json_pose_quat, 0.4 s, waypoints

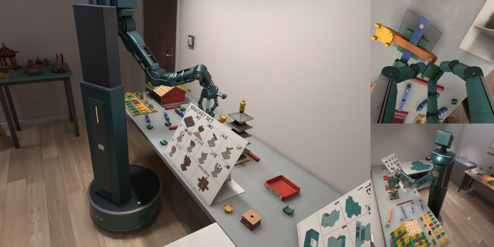R 158 -518 171, -2 2 -100, -81 59 2, 31, tips 0 -22 152, 21 12 152, -21 12 153. Base. Camera -997 -1025 729, 78 43 -45, 51 -86 5
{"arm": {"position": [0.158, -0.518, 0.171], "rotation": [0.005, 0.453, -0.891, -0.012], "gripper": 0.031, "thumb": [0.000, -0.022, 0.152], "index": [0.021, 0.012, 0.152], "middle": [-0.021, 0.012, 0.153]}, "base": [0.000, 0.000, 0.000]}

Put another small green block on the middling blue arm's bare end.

{"arm": {"position": [0.170, -0.592, 0.162], "rotation": [0.007, 0.439, -0.899, -0.010], "gripper": 0.016, "thumb": [0.000, -0.019, 0.151], "index": [0.014, 0.010, 0.150], "middle": [-0.014, 0.010, 0.150]}}
